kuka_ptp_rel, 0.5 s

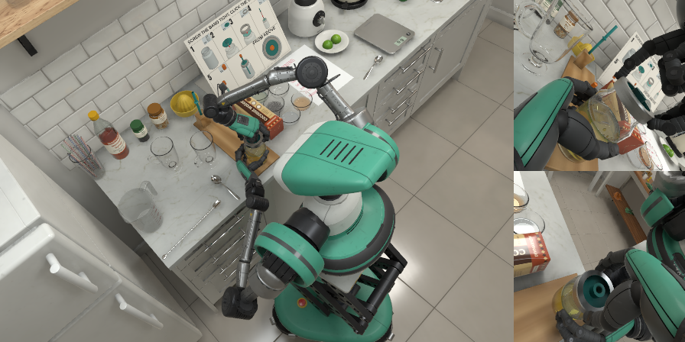R joints 137 11 -127 81 -35 111 18, 429 -92 1060, -1 -1 -100, -84 -54 1, 63, tips 13 9 124, 24 87 126, 6 87 125, -11 43 56, -22 42 51. L joints 25 34 -54 131 -16 -35 136, 425 -89 989, 21 -97 -8, -98 -21 1, 73, tips 16 -3 125, 21 -90 125, 4 -91 125, -13 -92 121, -27 -89 109. Torso joints 231. Base. Camera -217 461 2229, 40 -33 -85, -78 -62 -12

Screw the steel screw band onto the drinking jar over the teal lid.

R: PTP_REL {A1 -1.19, A2 15.86, A3 1.04, A4 5.50, A5 12.52, A6 -18.98, A7 48.47}
R: GRIP(49.0)
L: PTP_REL {A1 -0.13, A2 0.01, A3 0.01, A4 -0.05, A5 -0.12, A6 0.11, A7 0.05}
L: GRIP(57.9)
